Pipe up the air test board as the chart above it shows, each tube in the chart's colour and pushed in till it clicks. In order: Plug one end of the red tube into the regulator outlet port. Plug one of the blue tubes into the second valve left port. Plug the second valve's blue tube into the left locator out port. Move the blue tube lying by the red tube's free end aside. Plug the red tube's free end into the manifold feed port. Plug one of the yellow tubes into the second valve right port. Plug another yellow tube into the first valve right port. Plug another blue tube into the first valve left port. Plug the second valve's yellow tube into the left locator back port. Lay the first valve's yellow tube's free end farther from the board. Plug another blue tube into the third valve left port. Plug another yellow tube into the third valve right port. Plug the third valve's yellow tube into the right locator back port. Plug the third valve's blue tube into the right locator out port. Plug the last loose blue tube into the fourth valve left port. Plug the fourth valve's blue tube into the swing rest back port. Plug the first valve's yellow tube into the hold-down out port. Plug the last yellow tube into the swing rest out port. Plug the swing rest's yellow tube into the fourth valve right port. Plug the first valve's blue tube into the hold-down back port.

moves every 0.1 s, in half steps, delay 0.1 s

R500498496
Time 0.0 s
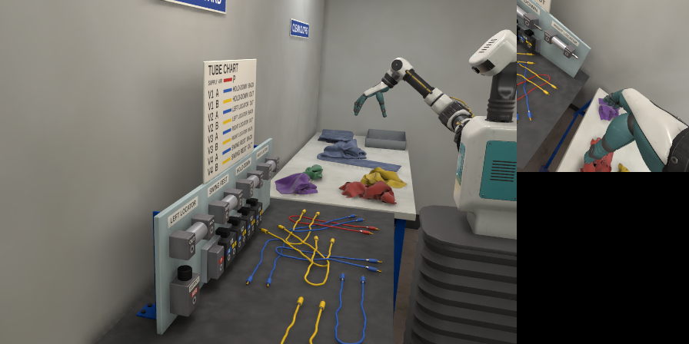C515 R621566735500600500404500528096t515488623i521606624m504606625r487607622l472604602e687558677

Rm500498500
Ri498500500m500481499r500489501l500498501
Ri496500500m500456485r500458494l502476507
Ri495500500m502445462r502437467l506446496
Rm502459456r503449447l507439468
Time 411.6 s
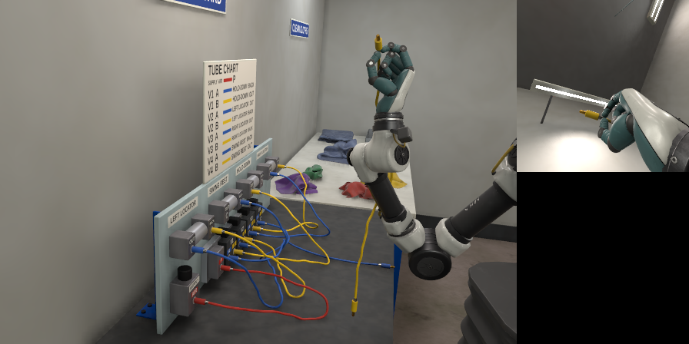C515 R560501494438424521578441519000t515544606i518560609m507545563r490543557l478541552e606618500

hold
hold
hold
hold
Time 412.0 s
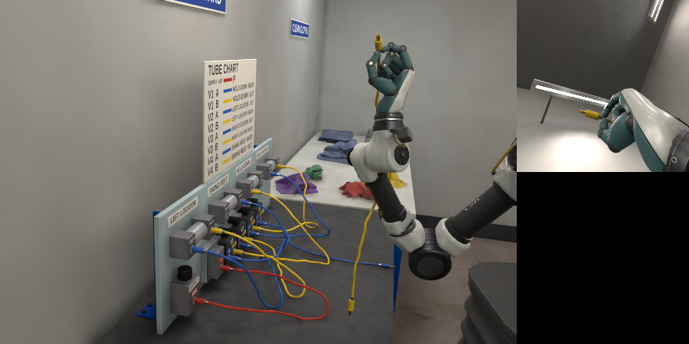C515 R560501494438424521578441519000t515544606i518560609m507545563r490543557l478541552e606618500

hold
hold
hold
hold
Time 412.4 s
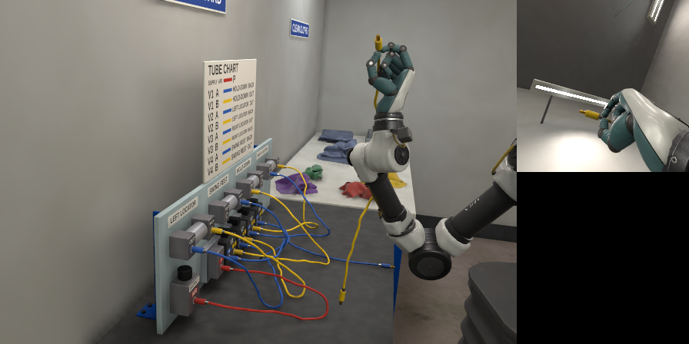C515 R560501494438424521578441519000t515544606i518560609m507545563r490543557l478541552e606618500

hold
hold
hold
hold
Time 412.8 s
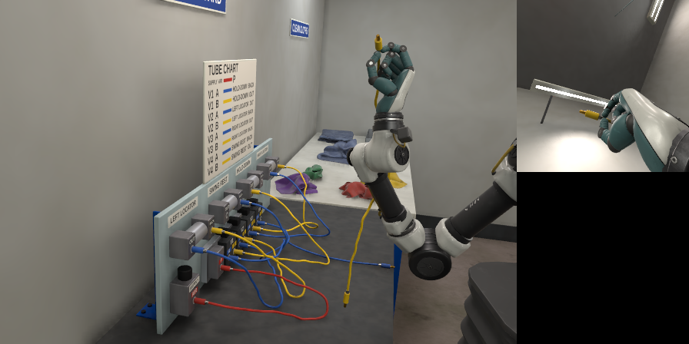C515 R560501494438424521578441519000t515544606i518560609m507545563r490543557l478541552e606618500

hold
hold
hold
hold
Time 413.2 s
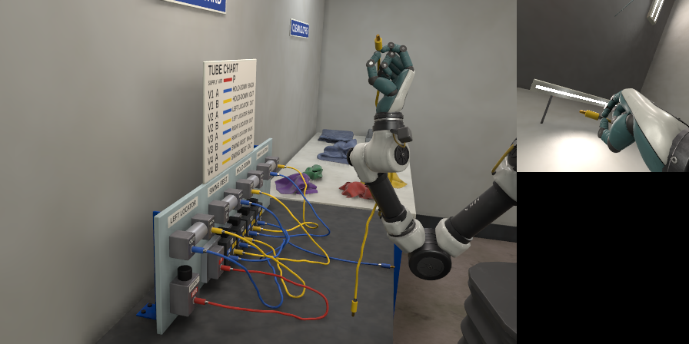C515 R560501494438424521578441519000t515544606i518560609m507545563r490543557l478541552e606618500

hold
hold
hold
hold
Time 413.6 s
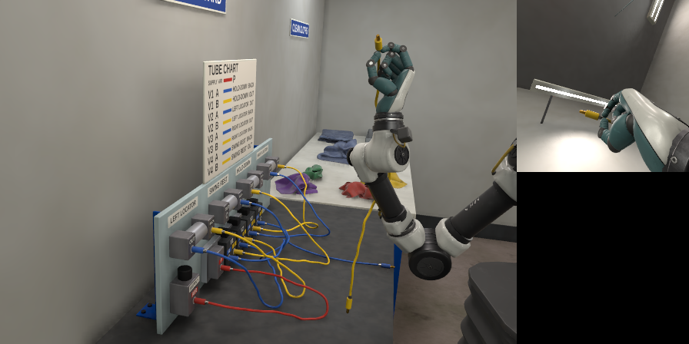C515 R560501494438424521578441519000t515544606i518560609m507545563r490543557l478541552e606618500

hold
hold
hold
hold
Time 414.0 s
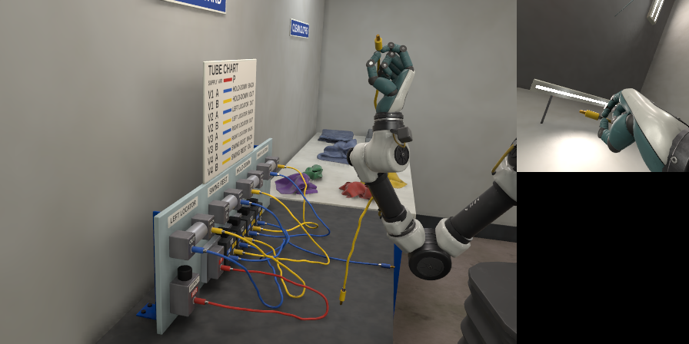C515 R560501494438424521578441519000t515544606i518560609m507545563r490543557l478541552e606618500

hold
hold
hold
hold
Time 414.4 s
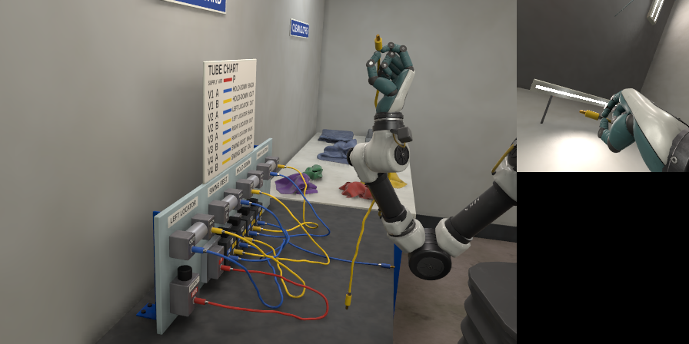C515 R560501494438424521578441519000t515544606i518560609m507545563r490543557l478541552e606618500

hold
hold
hold
hold
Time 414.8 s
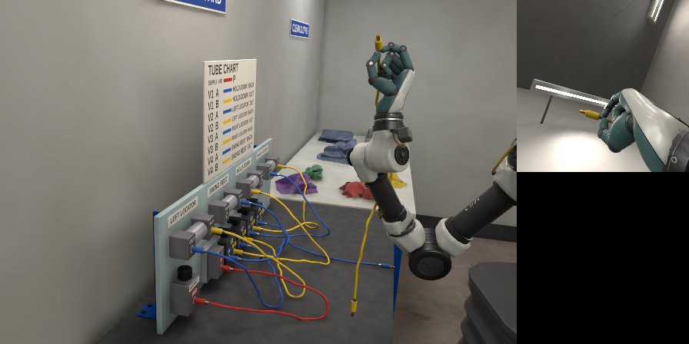C515 R560501494438424521578441519000t515544606i518560609m507545563r490543557l478541552e606618500

hold
hold
hold
hold
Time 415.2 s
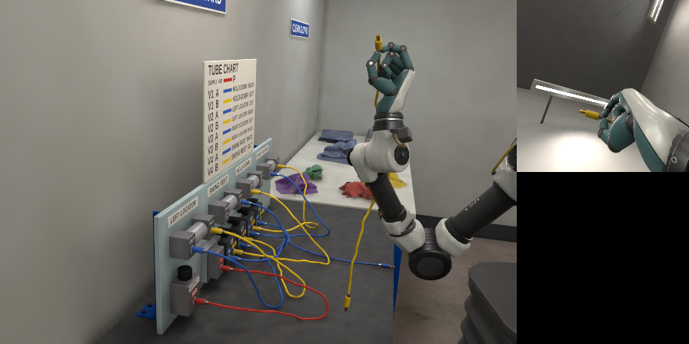C515 R560501494438424521578441519000t515544606i518560609m507545563r490543557l478541552e606618500

hold
hold
hold
hold
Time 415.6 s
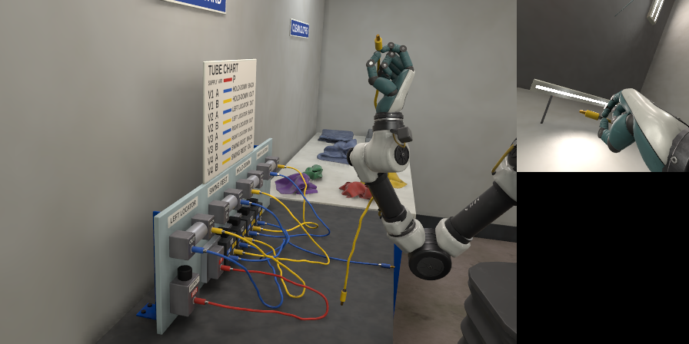C515 R560501494438424521578441519000t515544606i518560609m507545563r490543557l478541552e606618500

hold
hold
hold
hold
